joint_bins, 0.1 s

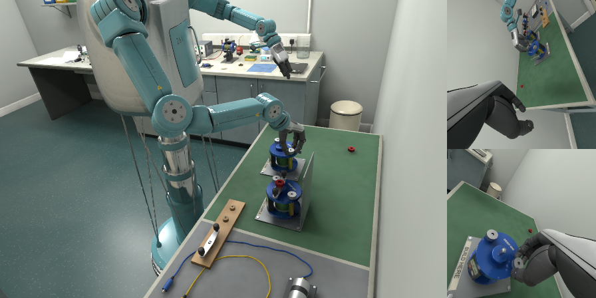R joints 30 29 -48 84 42 -49 -5, 479 -139 99, 0 -1 -100, 77 64 -1, 16, tips 14 32 124, 24 63 125, 6 62 124. L joints 44 67 -64 105 73 -35 -39, 459 297 210, 31 14 -94, -42 91 0, 11, tips 16 -28 124, 16 -65 125, 6 -43 74. Torso joints 490. Base. Camera 459 -999 656, -20 82 -53, 98 18 -9

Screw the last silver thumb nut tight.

118 116 138 134 88 111 171 1 128 128 128 128 128 128 128 128 128 128 128 128 128 128 128 128 29 128 128 128 128 128 128 128 128 128 128 128 128 128
